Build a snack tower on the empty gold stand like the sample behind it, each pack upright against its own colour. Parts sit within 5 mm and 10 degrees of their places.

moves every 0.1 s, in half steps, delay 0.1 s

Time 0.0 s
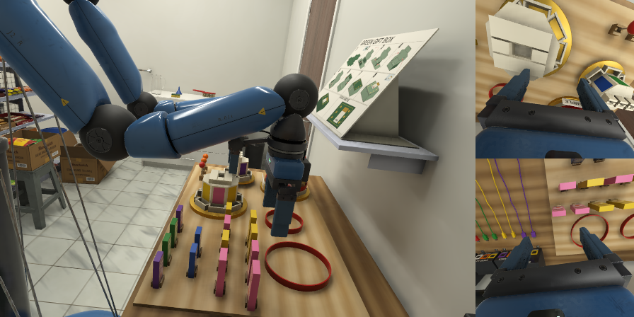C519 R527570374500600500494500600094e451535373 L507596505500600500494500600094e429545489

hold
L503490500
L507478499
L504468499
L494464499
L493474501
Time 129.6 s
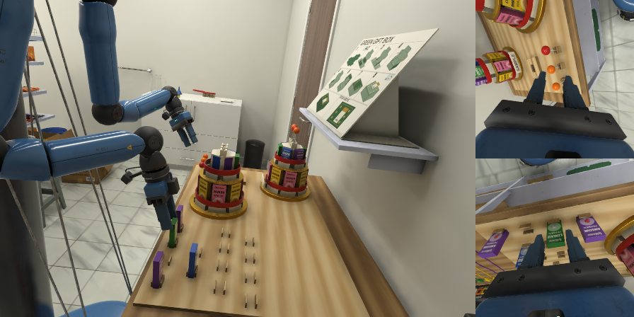C519 R468612424527596499502500600043e393550371 L462593554552581474432558545036e396554499

R498512501
R498504501502500499497
R500500500
R500498500500500500497
hold
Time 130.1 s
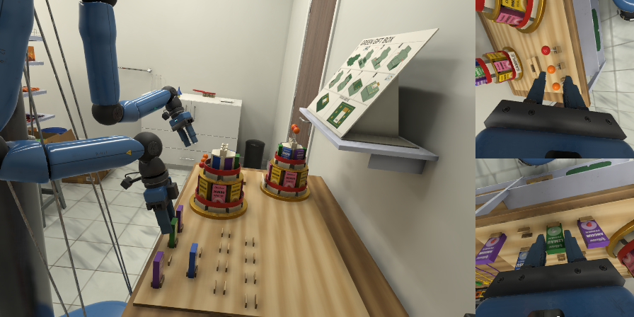C519 R467614424527596500502500600035e392550370 L462593554552581474432558545036e396554499

R500500500500500500497
R500498500
R500484500
R503468500
R515448509
R529432520
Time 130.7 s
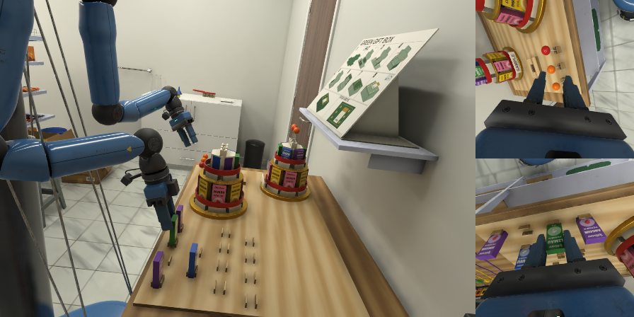C519 R468609424527596500502500600035e393551371 L462593554552581474432558545036e396554499

R540426540
R543428557
R533430573
R518432583
R506436587
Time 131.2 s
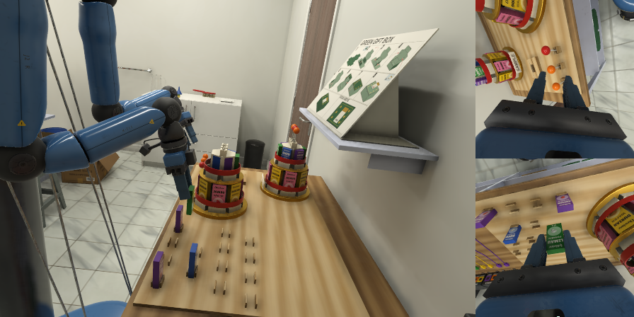C519 R477589439527596500502500600035e410554385 L462593554552581474432558545036e396554499

R499438588
R496440591503500498500
R497444595506500495500
R500452600505500496500
R506464600503500498500
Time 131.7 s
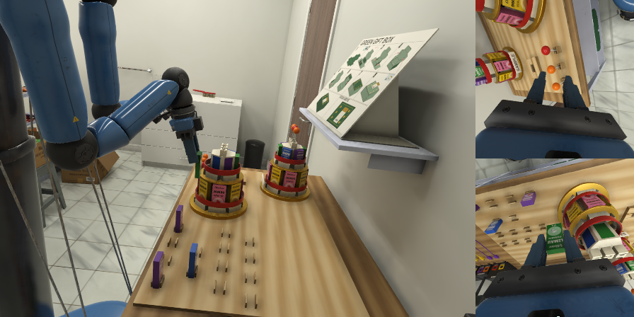C519 R477573464530595502502498600035e423552406 L462593554552581474432558545036e396554499

R516486597498500501500
R522504588497500505500
R520510566497500505500
R516510539497500502500
R507506515
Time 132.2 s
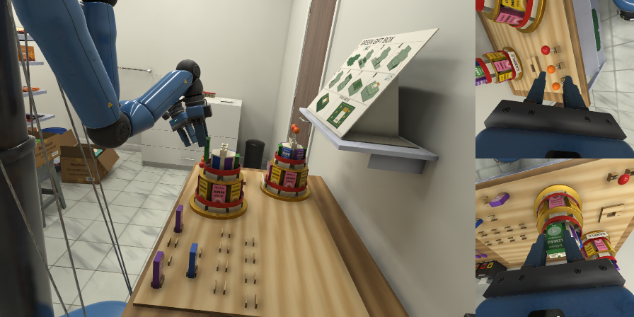C519 R482571487528596499503501600035e431545423 L462593555552581474432558545036e396554499

R501502502
hold
hold
hold
hold
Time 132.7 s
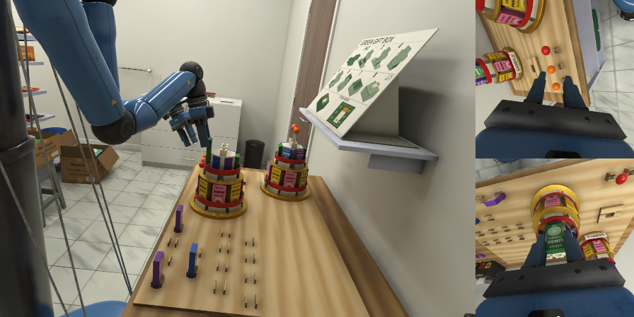C519 R483572488528596499502500600035e431545424 L462593554552581474432558545036e396554499

R502510499
R503520498
R502526499
R500530500
R500532500
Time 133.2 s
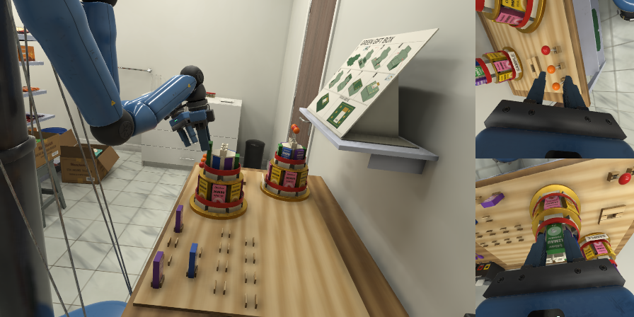C519 R483575488528596499502501600035e431546422 L462593554552581474432558545036e396554499

R500530500
R500524500
R499516498
R499508498
hold
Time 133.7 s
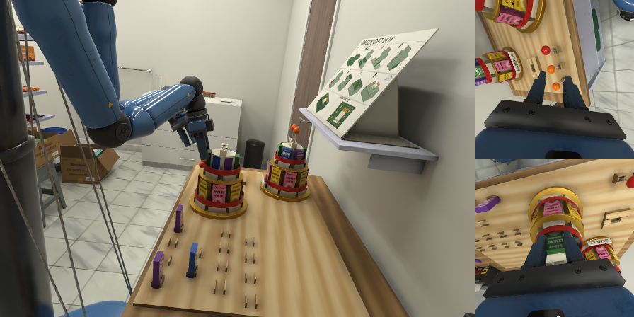C519 R483583488528596499502501600035e430547421 L462593554552581474432558545036e396554499

hold
hold
R500500500500500500508
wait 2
R500498500
hold
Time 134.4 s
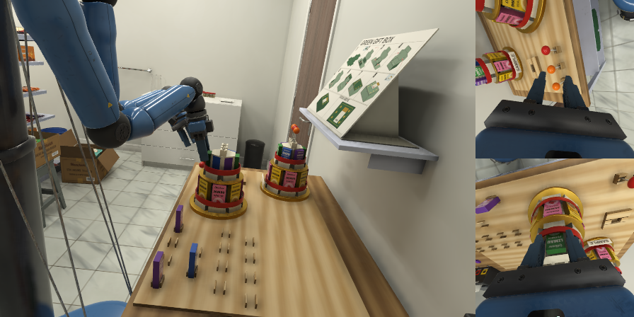C519 R483583488528596499502500600043e430547421 L462593554552581474432558545036e396554499

hold
R500492500
R500476500
R499458498
R499446496
R499452480
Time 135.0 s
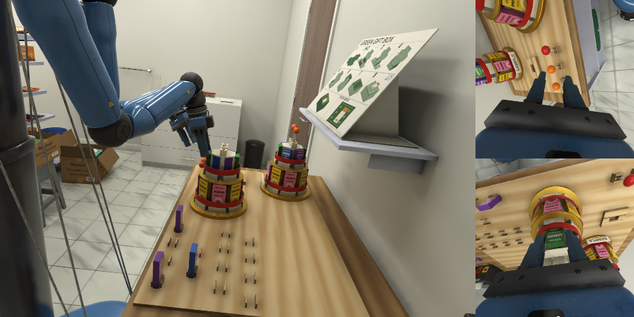C519 R483577488528596499502500600043e431546422 L462593554552581474432558545036e396554499

R498474456
R497498428
R496516406
R499528396
R500534395
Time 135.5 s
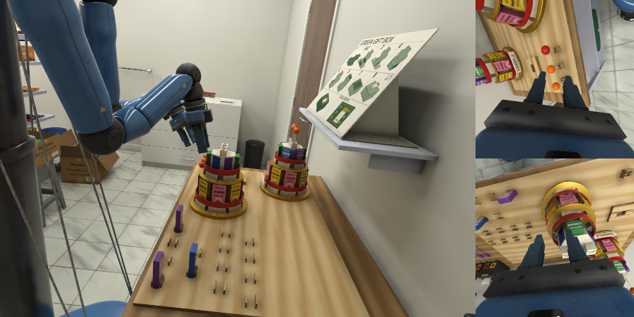C519 R482574470528596499502500600043e425551407 L462593554552581474432558545036e396554499

R502538396
R503540398
R504540399
R506540398
R506540398
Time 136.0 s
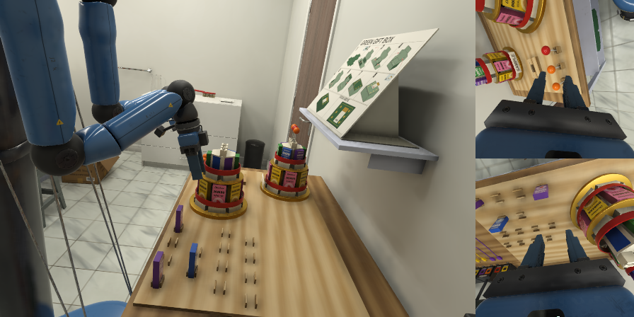C519 R483585441527596499502500600043e411554387 L462593554552581474432558545036e396554499

R506542398
R506542398
R506540398
R505540401499498498500
R505538404
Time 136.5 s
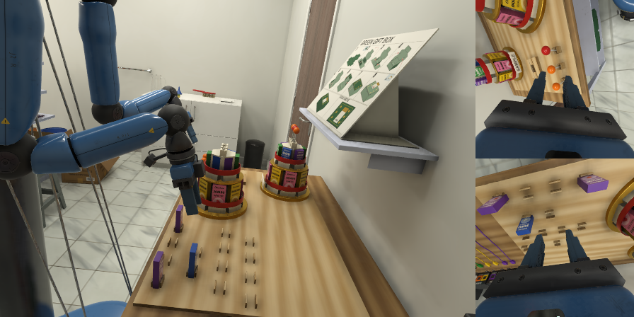C519 R484596413527596500502500600043e395552381 L462593554552581474432558545036e396554499

R505532419
R505522445
R502512470
R501504489
hold
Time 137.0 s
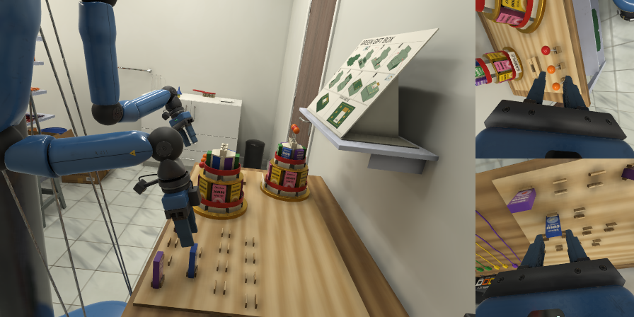C519 R485603397528596500501500600043e390551385 L462593554552581474432558545036e396554499

hold
hold
hold
R500510500
R500524500
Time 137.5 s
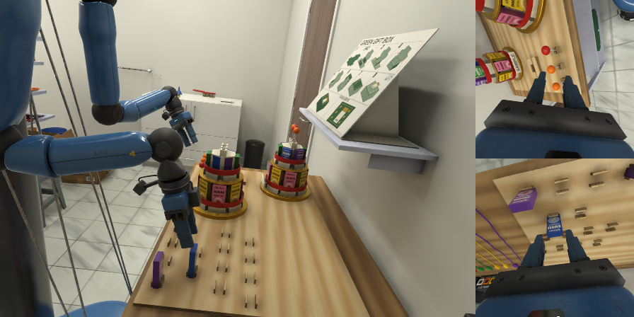C519 R485603397528596499501500600043e390551385 L462593554552581474432558545036e396554499

R500536500
R500542500500500500497
R500536500
R500524500
R500512500
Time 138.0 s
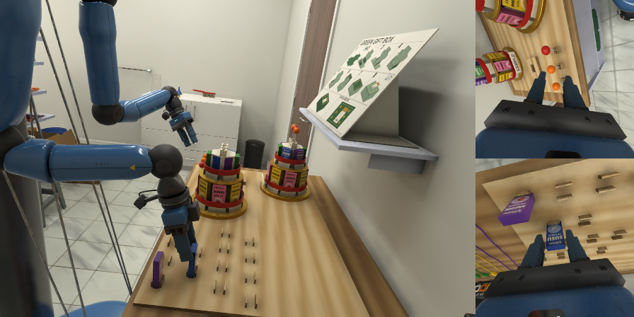C519 R485613397528596499501501600040e390551385 L462593554552581474432558545036e396554499

R500504500500500500497
hold
R500500500500500500497
hold
R500498500500500500497
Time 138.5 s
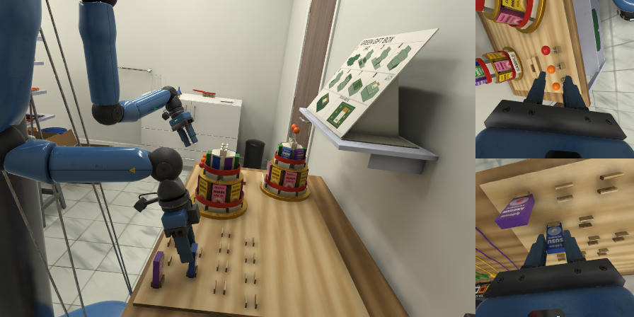C519 R485614397528596499501501600035e390552385 L462593554552581474432558545036e396554499

R500496500
R500484500
R500468503
R500446516500496500500
R502432534500488500500
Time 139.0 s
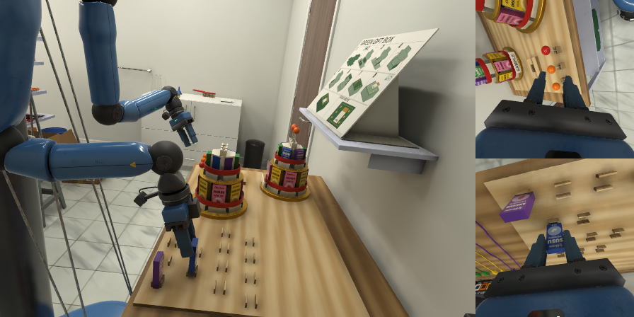C519 R485607399528596499500501600035e390552384 L462593554552581474432558545036e396554499

R504434556500476500500
R503444572501466502500
R502450580501462502500
R503454584500462500500
R505454586500462500500
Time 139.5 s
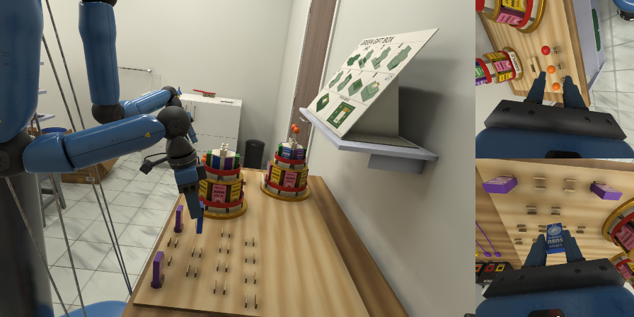C519 R486592416527596507474501597035e397553383 L462593554552581474432558545036e396554499

R504454589501460502500
R503456590501460502500
R503456590500462500500
R504456592502462499500
R504458592503462500500
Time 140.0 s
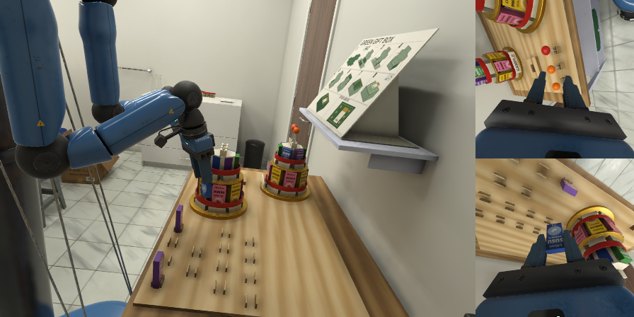C519 R487579443522596517438501578035e415554390 L462593554552581474432558545036e396554499

R503460590501462502500
R503466590500462500500
R507476595500466500500
R509486595501474502500
R509498572501486502500
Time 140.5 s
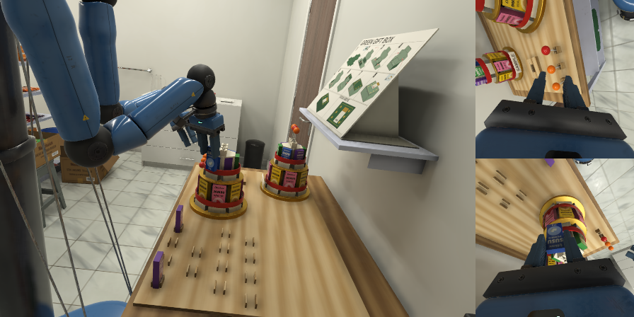C519 R489571469515596523416500554035e430551406 L462593554552581474432558545036e396554499

R508506545502494499500
R505504519
hold
hold
R499500498
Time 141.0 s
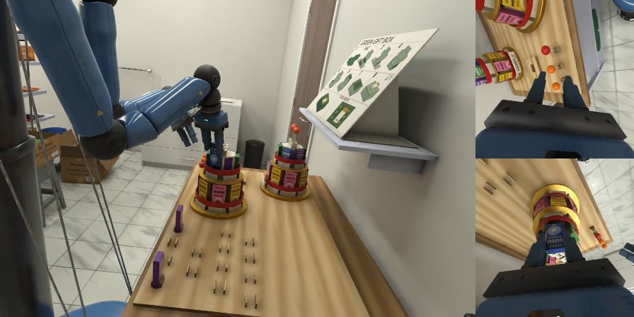C519 R490572475515596523414500552035e432550409 L462593554552581474432558545036e396554499

hold
hold
hold
hold
R501508502
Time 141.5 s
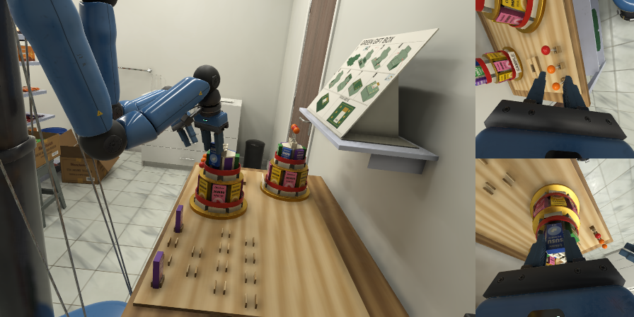C519 R490572475515596524414500552035e432550409 L462593554552581474432558545036e396554499

R502520503
R501526502
R501530502
R500532500
R500530500
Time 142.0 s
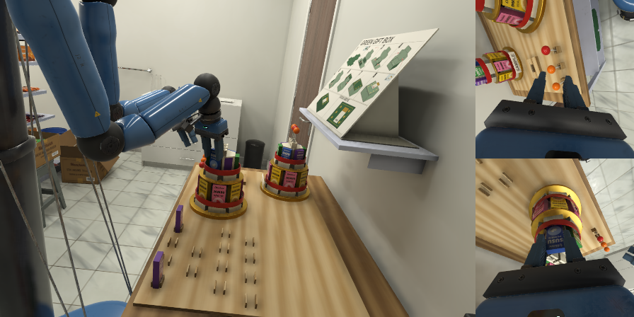C519 R490578475515596524414500552035e431550408 L462593554552581474432558545036e396554499

R500524500
R499518498
hold
R500502500
hold
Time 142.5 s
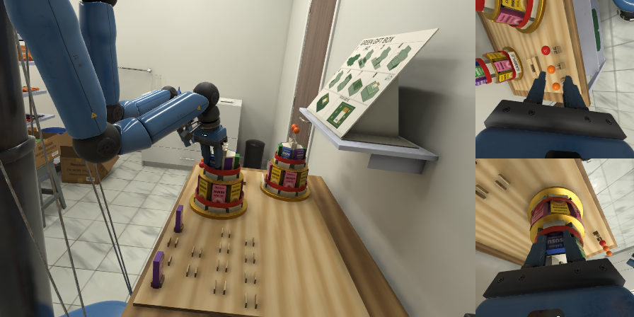C519 R490583475515596524414500552035e429551406 L462593554552581474432558545036e396554499

hold
R500500500500500500508
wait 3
R500496500
R500484500
R499468498
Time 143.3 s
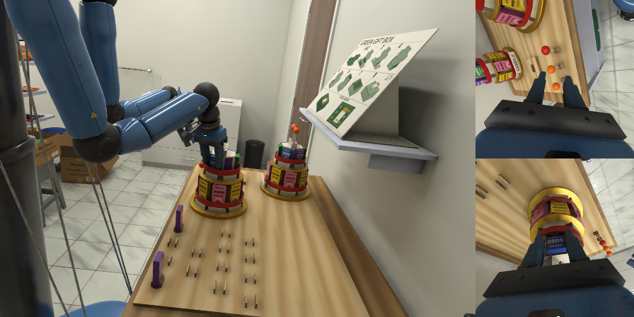C519 R490583475515596524414500552043e429551406 L462593554552581474432558545036e396554499

R498452497500502500500
R497446490
R494462474500508503500
R491484456497516505500
R486502444495526507500
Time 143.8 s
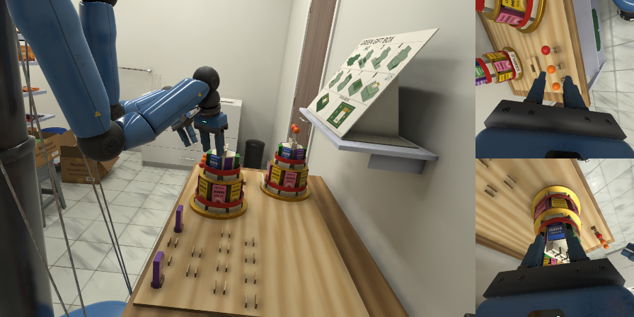C519 R489572471515596523417499556043e430551406 L462593554552581474432558545036e396554499

R484514438496534508500
R482522433495536509500
R481526428495536509500
R479530419495536509500
R478534412495536509500
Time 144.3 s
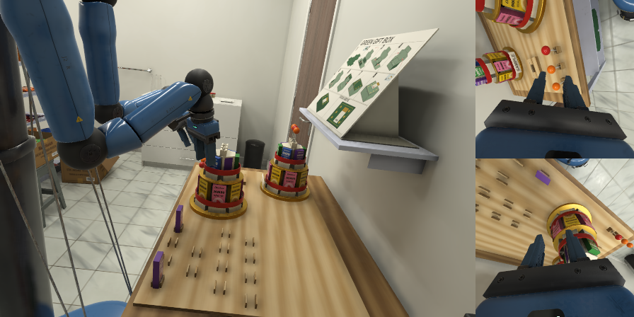C519 R485577453512598514439496579043e421554396 L462593554552581474432558545036e396554499

R476538406495536509500
R474540403495536509500
R473540402493534508500
R474538400493534508500
R474538400493534508500
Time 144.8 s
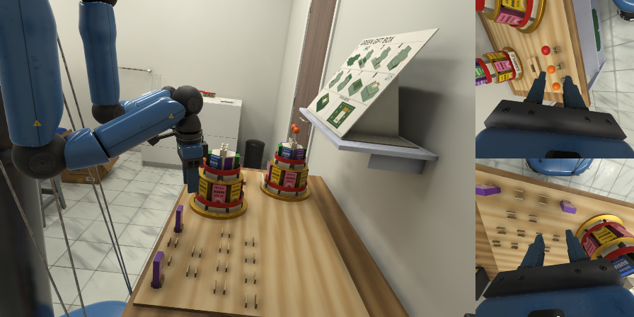C519 R478586429508599507466496594043e409554386 L462593554552581474432558545036e396554499

R474540400493532508500
R474540400495528507500
R474540403495526507500
R475538405497520505500
R477536411497514502500
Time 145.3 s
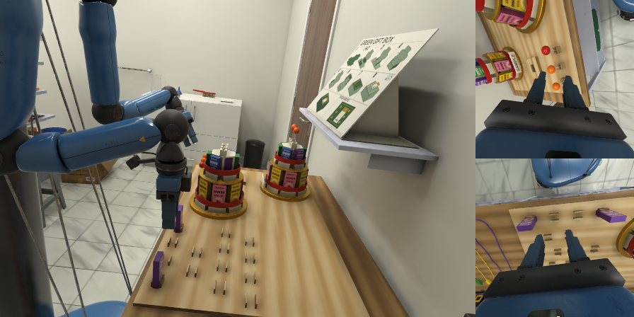C519 R470599399501600501497499600043e391552385 L462593554552581474432558545036e396554499

R484526436
R490516459
R497508480498500501500
hold
hold
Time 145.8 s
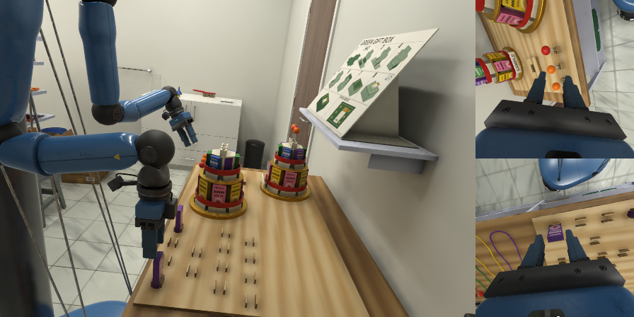C519 R466604387500600501502500600043e387551389 L462593554552581474432558545036e396554499

hold
hold
R500508500
R501518502
R500530503
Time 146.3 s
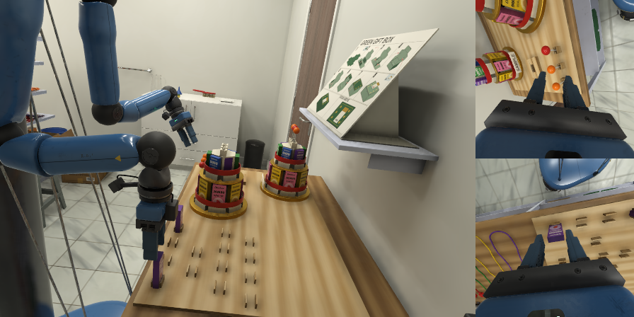C519 R467606387500600500502500600043e387551389 L462593554552581474432558545036e396554499

R500538500500500500497
R499532498
R500522500
hold
R500502500500500500497
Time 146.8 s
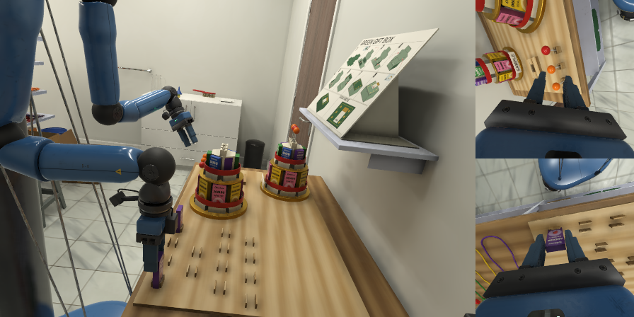C519 R467613387500600500502500600040e387551389 L462593554552581474432558545036e396554499

hold
R500500500500500500497
hold
R500500500500500500497
R500498500
R500486500
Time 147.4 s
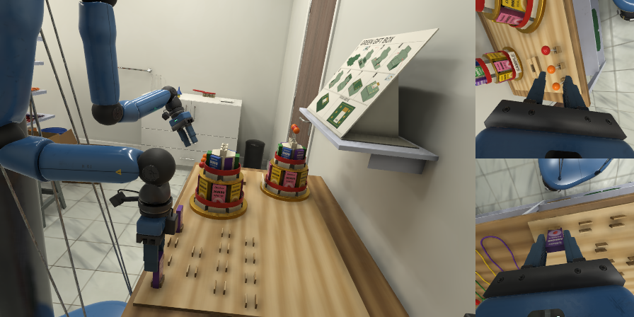C519 R467613387500600500502500600035e387551389 L462593554552581474432558545036e396554499

R498470501
R499452511500502500500
R498442527500506500500
R499446557500512500500
R499454582500520500500
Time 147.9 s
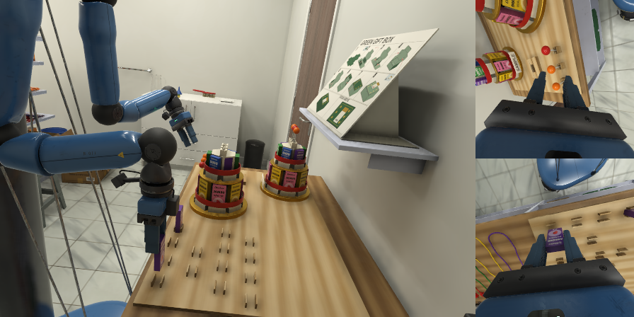C519 R467602391500600500506500600035e387551388 L462593554552581474432558545036e396554499

R499460595500526500500
R500464600502530499500
R500466602503530498500
R498468604505528496500
R500468605509528495500
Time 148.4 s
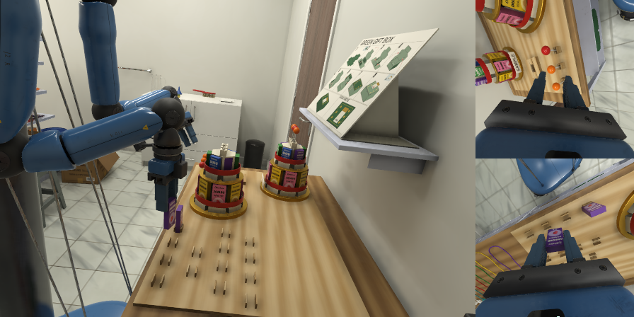C519 R467591418502600500530500595035e396553380 L462593554552581474432558545036e396554499

R501468607511526494500
R501470607512526493500
R501470607513526494500
R501468607513526497500
R501468607513524500500
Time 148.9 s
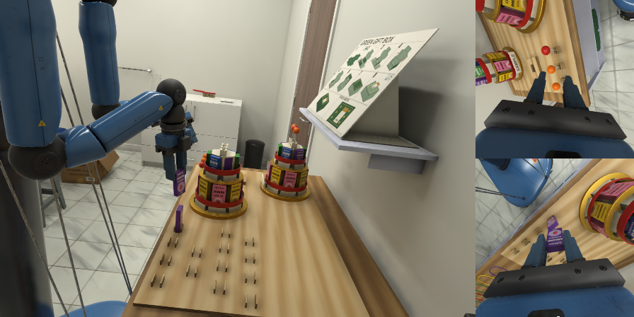C519 R467583447508599508553489584035e410554386 L462593554552581474432558545036e396554499

R501470607511524501500
R502470606510526503500
R502468606508528504500
R504470604507528505500
R512472601505528506500
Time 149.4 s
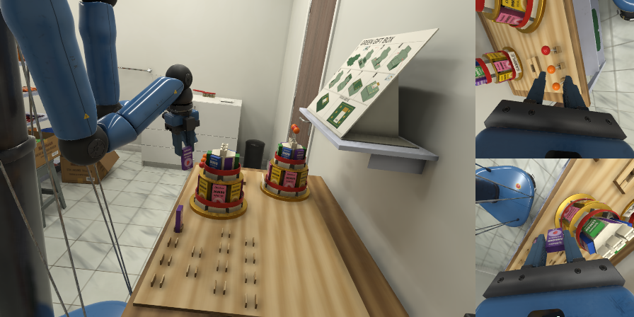C519 R467574479509599514574484565035e425551409 L462593554552581474432558545036e396554499

R521472596503528507500
R539480581496524508500
R561490564489518509500
R578498543486512508500
R582506526485508510500
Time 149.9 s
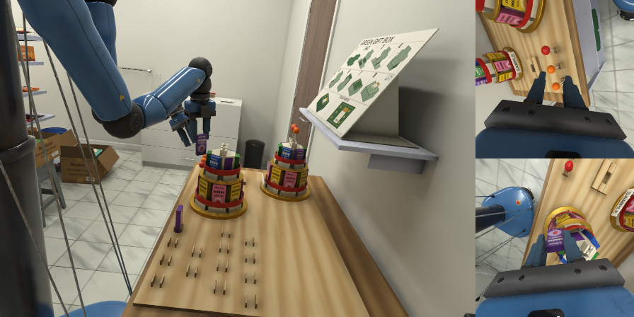C519 R480570499504600506587494549035e439539432 L462593554552581474432558545036e396554499

R567508513488504507500
R542506505
R520502499500500500500
R505500496500500500500
hold
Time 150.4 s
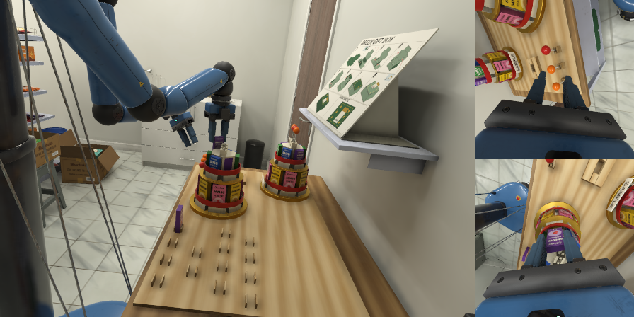C519 R491571501500600500588500548035e446532437 L462593554552581474432558545036e396554499

hold
hold
hold
hold
R502510499
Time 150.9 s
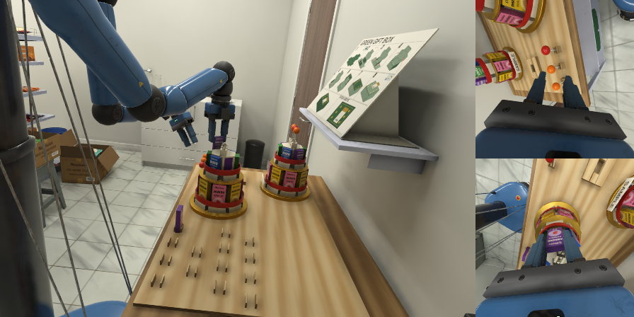C519 R491571501500600500588500548035e446532437 L462593554552581474432558545036e396554499

R502520496
R502526496
R502530499
R500532500
R500530500
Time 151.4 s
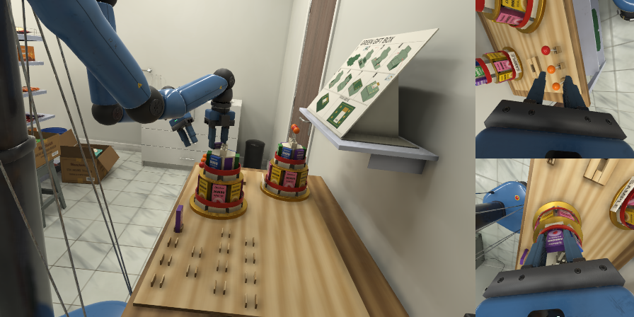C519 R491578500500600500588500548035e446533436 L462593554552581474432558545036e396554499

R497526500
R497518500
R500508500
hold
hold
